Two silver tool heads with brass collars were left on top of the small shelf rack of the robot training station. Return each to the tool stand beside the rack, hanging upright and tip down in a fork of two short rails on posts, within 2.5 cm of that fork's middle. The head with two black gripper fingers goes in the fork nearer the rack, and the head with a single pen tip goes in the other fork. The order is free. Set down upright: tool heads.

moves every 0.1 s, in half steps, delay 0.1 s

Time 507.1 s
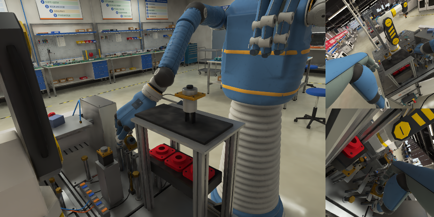C521 R459608445476591534425505435049t526523698i526626699m511570619r482564606e544479524 L578512400500600500573500568153t527517696i537333698m507332700r478331694e707405435

hold
hold
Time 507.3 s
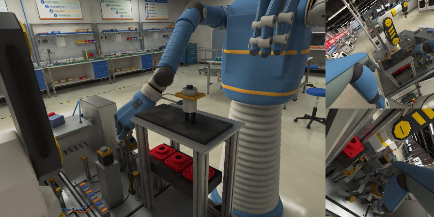C521 R459608445476591534425505434049t526523698i526626699m511570619r482564606e544479524 L578512400500600500573500568153t527517696i537333698m507332700r478331694e707405435

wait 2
R505496504
hold
R505496504
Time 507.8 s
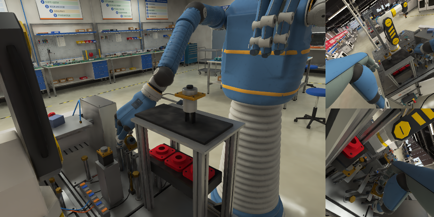C521 R460608445476591534425505434049t526523698i526626699m511570619r482564606e544479524 L578512400500600500573500568153t527517696i537333698m507332700r478331694e707405435

hold
hold
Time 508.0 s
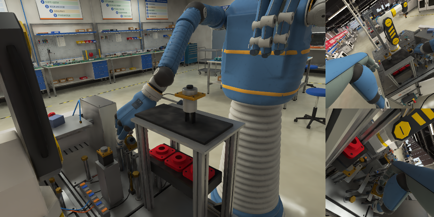C521 R460608445476591534425505434049t526523698i526626699m511570619r482564606e544479524 L578512400500600500573500568153t527517696i537333698m507332700r478331694e707405435

R502496504498500506500t500510500i500492500
R500498503494498511500t500513500i501488500e509524494
R502498501494498511500t500513500i501489500
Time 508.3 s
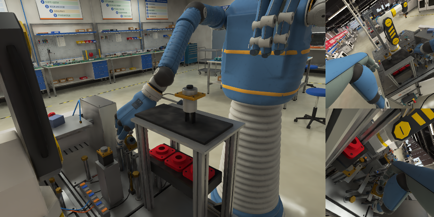C521 R459608445475591534425503434043t526528698i526622699m511570619r482564606e546478523 L578512400500600500573500568153t527517696i537333698m507332700r478331694e707405435

Rt500510500i501489500
Rt500498500i500501500
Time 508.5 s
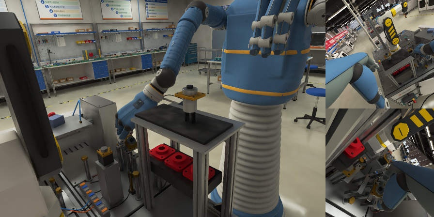C521 R459609445472590532425500434033t526534698i527616699m511570619r482564606e547478522 L578512400500600500573500568153t527517696i537333698m507332700r478331694e707405435

Rt500504499i500495499m500500499r500500498
Rt501512498i501487498m500500495r500500495
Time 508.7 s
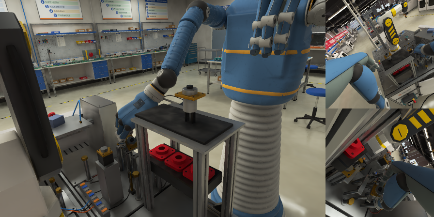C521 R459608444471590532425499434030t526536698i527614699m511570619r482564606e547478522 L579512400500600500573500568153t527517696i537333698m507332700r478331694e707405435

R502496507t502523495i503477495m500499495
Rt502521495i503479495m500499495r500500495
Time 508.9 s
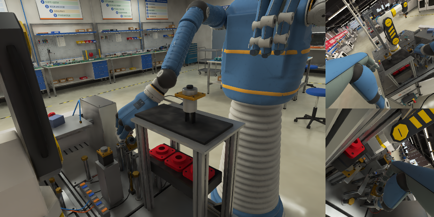C521 R459609444471590532425499434025t527540697i527611699m511570616r482565603e547478522 L578512400500600500573500568153t527517696i537333698m507332700r478331694e707405435

Rt501522495i503478495m500500495r500500495
Rm500500495
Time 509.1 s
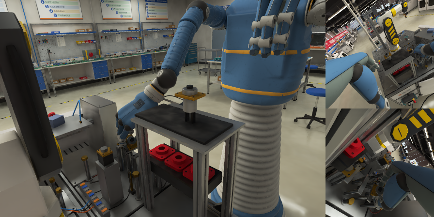C521 R459609444471590532425499434023t527540697i527610699m511569614r482565601e547478522 L578512400500600500573500568153t527517696i537333698m507332700r478331694e707405435

R504494505m500500495r500501496
R506490502t502521495m500500495r500501496
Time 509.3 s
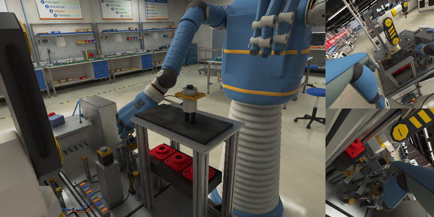C521 R459609444471590532425499434023t527540697i527610699m511570610r482565598e547478522 L578512400500600500573500568153t527517696i537333698m507332700r478331694e707405435

R508482499497500498500e482514511
R508476496495498496500m500500495r500501496e477510510
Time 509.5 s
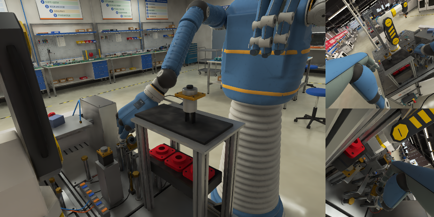C521 R459608445471590532425499434024t527540697i527610699m511570607r482566595e547477522 L578512400500600500573500568153t527517696i537333698m507332700r478331694e707405435

R507472498494498495500e475502514
R502474504488498489500m500501497r500502497
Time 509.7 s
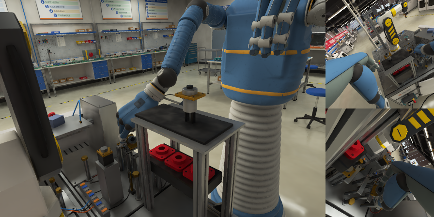C521 R460607444472591531425499434024t527540697i527610699m511570605r482566593e547476522 L578512400500600500573500568153t527517696i537333698m507332700r478331694e707405435

R500478510482500484500m500502498r500502498
R491474516476500479500
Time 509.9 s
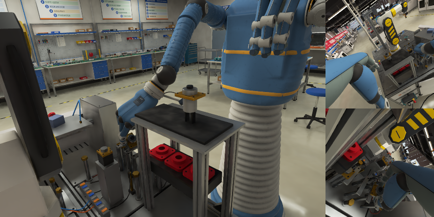C521 R460605443474593527426499433024t527540697i527610699m511570602r482567591e544471524 L578512400500600500573500568153t527517696i537333698m507332700r478331694e707406435

R490478517475498476500
R487478520474498475500
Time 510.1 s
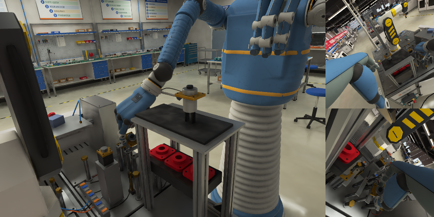C521 R460604444480596520426498433024t527540697i527610699m511571601r482568590e541466527 L579512400500600500573500568153t527517696i537333698m507332700r478331694e707406435

R490480520474498475500
R490482520474500475500
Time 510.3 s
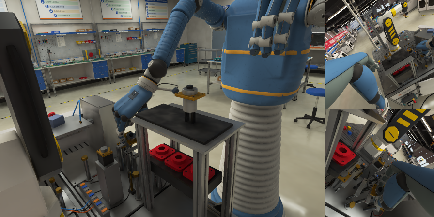C521 R459603445486598513426499432025t527540697i527610699m511572601r482568590e536463531 L578512400500600500573500568153t527517696i537333698m507332700r478331694e708406435

R490484520474500475500
R489488522474500475500
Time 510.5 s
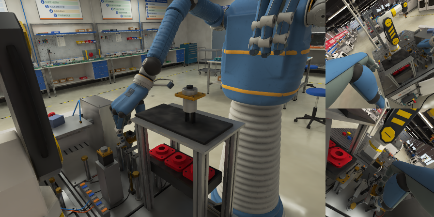C521 R458601446493600505426498432025t527540697i527610699m511572601r482568590e531460536 L578512400500600500573500568153t527517696i537333698m507332700r478331694e708406435

R489488522474498475500
R488490523474498475500
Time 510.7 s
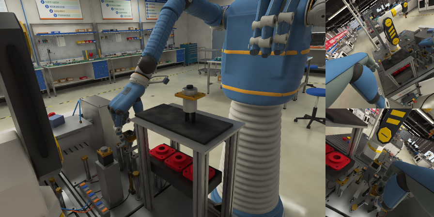C521 R457601447498600500426499432025t527540697i527610699m511572601r482568590e528460539 L578512400500600500573500568153t527517696i537333698m507332700r478331694e708406435

R489490522474498475500
R490494520476500479500
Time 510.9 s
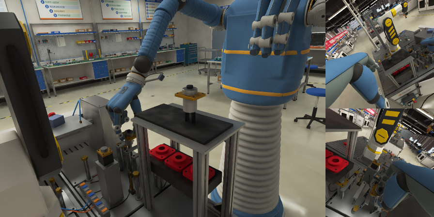C521 R457600448505600493427499432025t527540697i527610699m511572601r482568590e520460546 L578512400500600500573500568153t527517696i537333698m507332700r478331694e708406435

R492498517480500483500
R497504510487500490500
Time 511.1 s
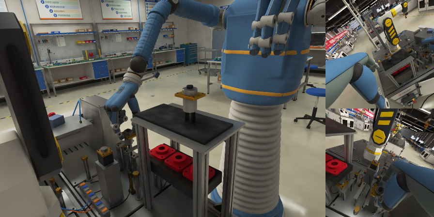C521 R455600449511598486427499432025t527540697i527610699m511572601r482568590e512463555 L578512400500600500573500568153t527517696i537333698m507332700r478331694e708406435

R502510507
R508508503
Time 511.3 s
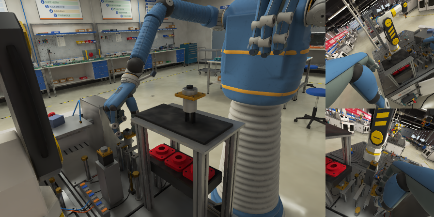C521 R454601450515597481427498432025t527540697i527610699m511572601r482568590e507467562 L578512400500600500573500568153t527517696i537333698m507332700r478331694e708406435

hold
R508498503
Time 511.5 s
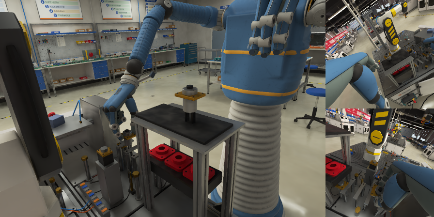C521 R454602450516597481427498432025t527540697i527610699m511572601r482568590e507468562 L578512400500600500573500568153t527517696i537333698m507332700r478331694e708406435

hold
hold
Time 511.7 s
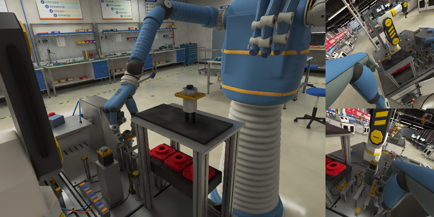C521 R455602449516597480427498432025t527540697i527610699m511572601r482568590e507468562 L578512400500600500573500568153t527517696i537333698m507332700r478331694e708406435

R506500502
R507504500
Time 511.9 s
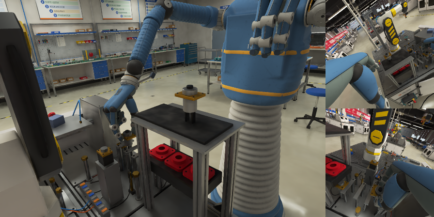C521 R455602450516597480427498432025t527540697i527610699m511572601r482568590e507468562 L578512400500600500573500568153t527517696i537333698m507332700r478331694e708406435

R508508499
R507510500
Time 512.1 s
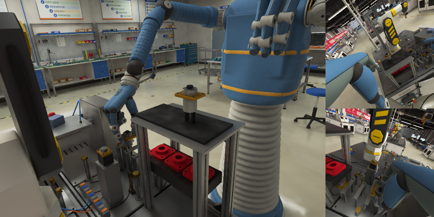C521 R455604449516597481427499432025t527540697i527610699m511572601r482568590e507469562 L578512400500600500573500568153t527517696i537333698m507332700r478331694e708406435

R507516500
R506524502
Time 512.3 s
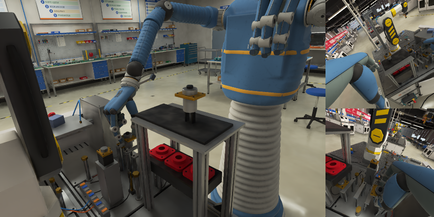C521 R455605449516597481427498432025t527540697i527610699m511572601r482568590e507470562 L578512400500600500573500568153t527517696i537333698m507332700r478331694e708406435

R508532503
R506534505
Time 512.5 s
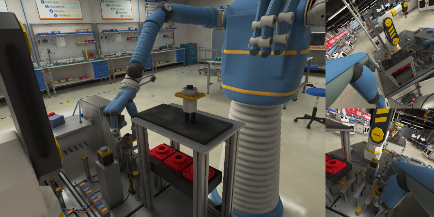C521 R455607449516597481427499432025t527540697i527610699m511572601r482568590e507472561 L578512400500600500573500568153t527517696i537333698m507332700r478331694e708406435

R506530505
R505524504
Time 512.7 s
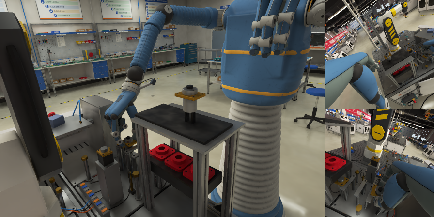C521 R455611449516597481427499432025t527540697i527610699m511572601r482568590e507476560 L578512400500600500573500568153t527517696i537333698m507332700r478331694e708406435

R508514503
hold
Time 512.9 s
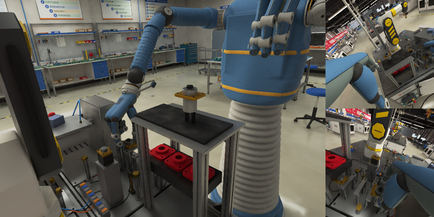C521 R455613449516597481427499432024t527540697i527610699m511572601r482568590e507478560 L578512400500600500573500568153t527517696i537333698m507332700r478331694e708406435

R506498505
hold
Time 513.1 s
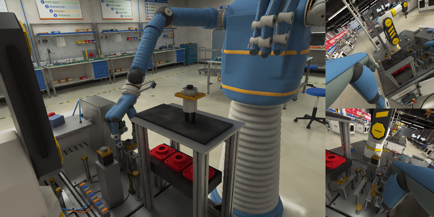C521 R455613449516597481427498432024t527540697i527610699m511572601r482568590e507478560 L578512400500600500573500568153t527517696i537333698m507332700r478331694e708406435

hold
R508502503t500511498i501489498
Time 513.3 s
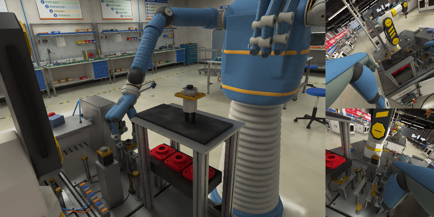C521 R455613449516597481427498432024t527540697i527610699m511572601r482568590e507478560 L578512400500600500573500568153t527517696i537333698m507332700r478331694e708406435

R508504503t500499500i500499500
Rt500498500i500501500
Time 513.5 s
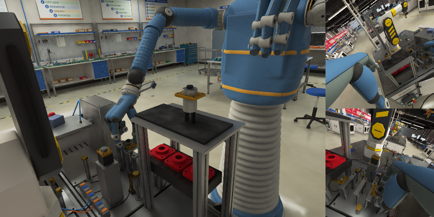C521 R455614449516597481427498432025t527540697i527611700m511572601r482568590e507478560 L578512400500600500573500568153t527517696i537333698m507332700r478331694e708406435

Rt500497500i500502500
Rt500497500i500503500
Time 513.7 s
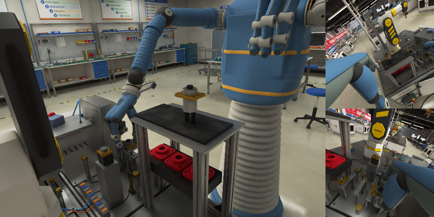C521 R455614449516597481427498432028t527538698i527612700m511572601r482568590e507479559 L578512400500600500573500568153t527517696i537333698m507332700r478331694e708406435

R506498505t500492500i499508500m500499504r500499504
Rt500490500i499511500m500499509r500498508 L502496504
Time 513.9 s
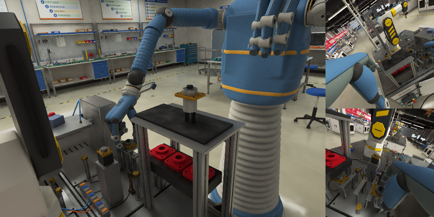C521 R455615449516597481427498432032t527535698i527615700m511571602r482568591e507479559 L578512400500600500573500568153t527517696i537333698m507332700r478331694e708406435

Ri500508500m500500509r500498508
Ri500503500m499500510r500499509
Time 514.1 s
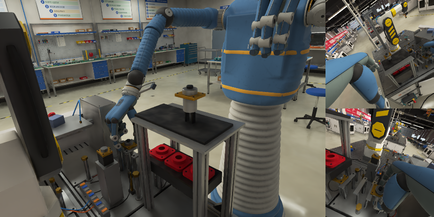C521 R455615449516597480427498432040t527530698i526621700m511570608r482567596e507479559 L578512400500600500573500568153t527517696i537333698m507332700r478331694e708406435

R508494503m499500509r500499508
R508478503m500499507r500499507
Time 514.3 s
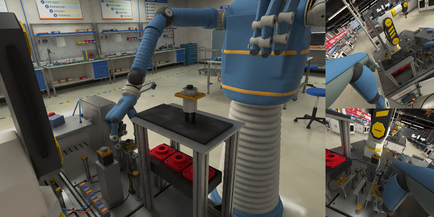C521 R455614449516597480427498432043t527527698i527623700m511570613r482566601e507479559 L578512400500600500573500568153t527517696i537333698m507332700r478331694e708406435

R508458503m500500503r500499504
R506424502m500500502
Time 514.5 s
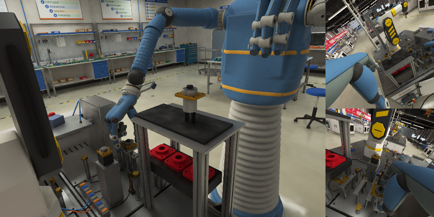C521 R455613449516597480427498432043t527527698i527623700m511570618r482565605e507478559 L578512400500600500573500568153t527517696i537333698m507332700r478331694e708406435

R510398500
R514376495
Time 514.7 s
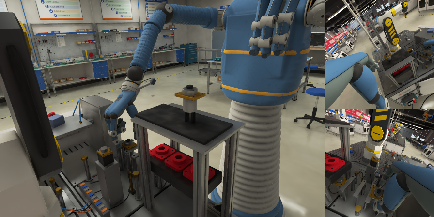C521 R454605449515597480426497432043t527527697i527623700m511570619r482565606e508469560 L578512400500600500573500568153t527517696i537333698m507332700r478331694e708406435

R521364488e487446538
R530360480498498496500e485452544
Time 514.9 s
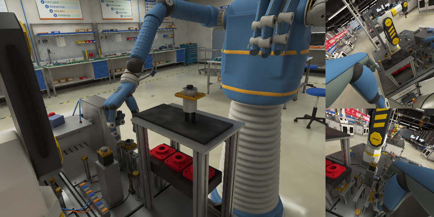C521 R455594448515597479426497433043t527527697i527623700m511570619r482565606e508461562 L578512400500600500573500568153t527517696i537333698m507332700r478331694e708406435

R537362470495498494500e482464547
R545366464490498490500e483474542
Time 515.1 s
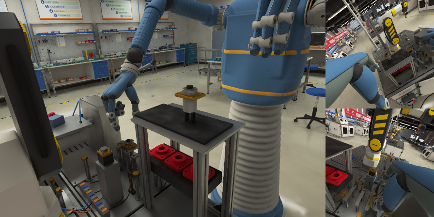C521 R457582446516596478426497433043t527527697i527623700m511570619r482565606e509454565 L579512400500600500573500568153t527517696i537333698m507332700r478331694e708406435

R550372457488498489500e486482535
R554374455488498489500e490486527
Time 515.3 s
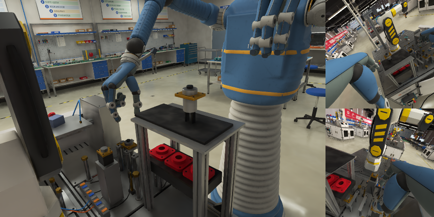C521 R461571442518595475426497433043t527527697i527623700m511570619r482565606e509448568 L578512400500600500573500568153t527517696i537333698m507332700r478331694e708406435

R556374449487498490500e493488522
R560376447487500490500e495492516
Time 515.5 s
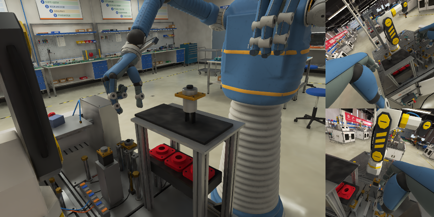C521 R465561438521594472426496433043t527527697i527623700m511570619r482565606e510444570 L578512400500600500573500568153t527517696i537333698m507332700r478331694e708406435

R560382443486500489500e499496504
R565390436486500489500e503502492
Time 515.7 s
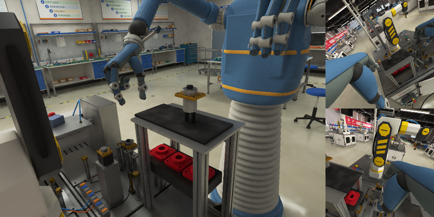C521 R468553434522592469426495433043t527527697i527623700m511570619r482565606e510442570 L578512400500600500573500568153t527517696i537333698m507332700r478331694e708406435

R570402430486498489500e508508479
R577412420e521510458
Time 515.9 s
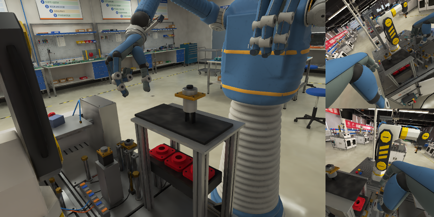C521 R474544428525590465425495434043t527527697i527623700m511570619r482565606e512439570 L578512400500600500573500568153t527517696i537333698m507332700r478331694e708406435

R580424413494498495500e533512440
R586438405e544516421
